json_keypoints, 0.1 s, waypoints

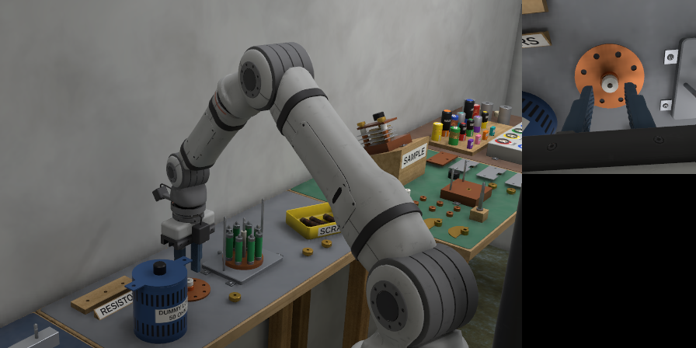R 599 -302 850, 0 0 -100, -20 -98 0, 34. Camera -109 852 1603, 40 -84 -37, -90 -44 4
{"arm": {"points": [599.4, -302.2, 969.9, 604.6, -276.3, 849.8, 593.7, -328.7, 850.0]}}

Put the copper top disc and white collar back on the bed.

{"arm": {"points": [600.1, -302.2, 944.1, 605.5, -276.4, 824.1, 594.8, -328.8, 824.2]}}
